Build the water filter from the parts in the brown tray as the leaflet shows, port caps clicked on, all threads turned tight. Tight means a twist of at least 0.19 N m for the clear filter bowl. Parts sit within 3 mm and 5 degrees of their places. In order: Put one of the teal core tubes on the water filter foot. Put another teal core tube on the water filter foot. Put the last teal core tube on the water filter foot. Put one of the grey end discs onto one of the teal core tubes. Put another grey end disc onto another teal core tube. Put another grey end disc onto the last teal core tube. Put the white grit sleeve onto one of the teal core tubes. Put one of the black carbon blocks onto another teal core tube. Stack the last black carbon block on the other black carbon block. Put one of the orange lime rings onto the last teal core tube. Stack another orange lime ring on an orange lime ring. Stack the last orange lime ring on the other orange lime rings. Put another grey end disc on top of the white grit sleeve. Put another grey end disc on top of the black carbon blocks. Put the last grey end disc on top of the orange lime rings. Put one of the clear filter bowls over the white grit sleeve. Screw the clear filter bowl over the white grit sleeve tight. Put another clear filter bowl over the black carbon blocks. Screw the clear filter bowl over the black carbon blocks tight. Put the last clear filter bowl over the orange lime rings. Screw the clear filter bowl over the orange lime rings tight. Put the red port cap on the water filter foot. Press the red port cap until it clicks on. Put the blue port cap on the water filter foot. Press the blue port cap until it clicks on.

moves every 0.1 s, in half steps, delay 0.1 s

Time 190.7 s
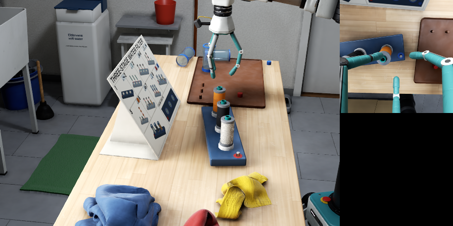C527 R543660646500600500559500580067t500460699i534520700m466520700e577604726

R501496650502478501500e556508621
R501498650503478499500e562506615
R501498650501478498500e566512610
R501498650501478498500
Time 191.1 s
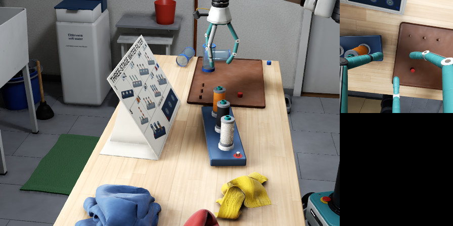C527 R543659669500600500550500587067t500460699i535520700m466520700e585605745

R501498650500478500500
R501498650502478501500
R501498650502478501500
R501498650502476501500
